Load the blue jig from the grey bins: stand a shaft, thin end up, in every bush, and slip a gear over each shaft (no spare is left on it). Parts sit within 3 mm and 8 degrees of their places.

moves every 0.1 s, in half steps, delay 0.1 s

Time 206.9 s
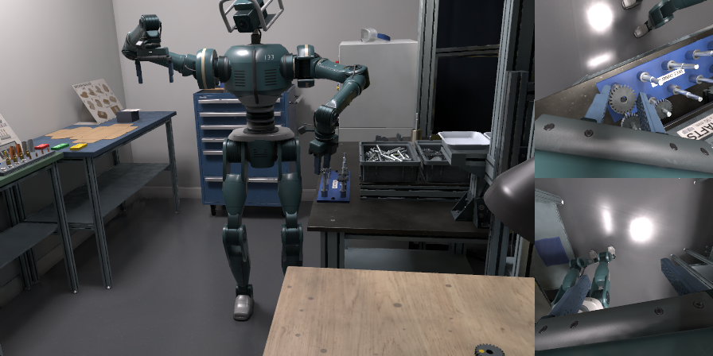C517 R390545724501600500400501507110e356514787 L542623664495596528570484570042e582547711

L502504496503500505500
L501502497508500509500
L500502500515500514500
L500504500518500519500
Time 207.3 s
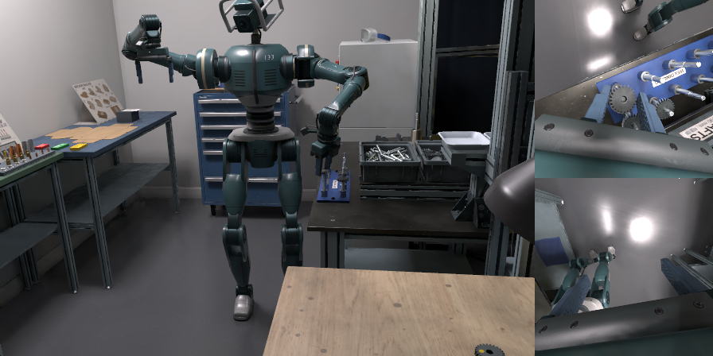C517 R390545724501600500400501507110e356514787 L542624664490594532570484569042e580549710

L500506500518500519500
L500508500513500515500
L498508501508500509500
L500510500505500504500
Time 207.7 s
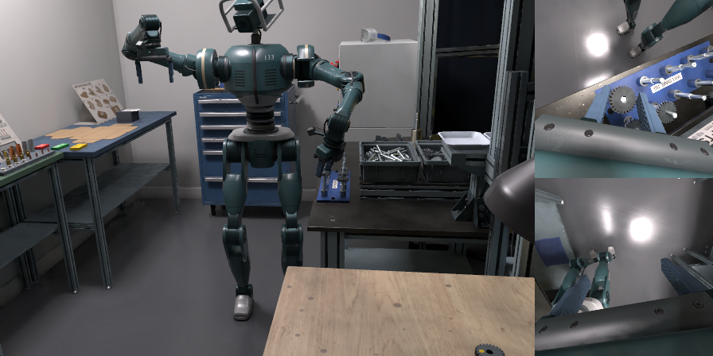C517 R390545724501600500400501507110e356514787 L542625664479589542572485568042e577553709

L500510500
L500510500
L500508500500500500500
L500508500
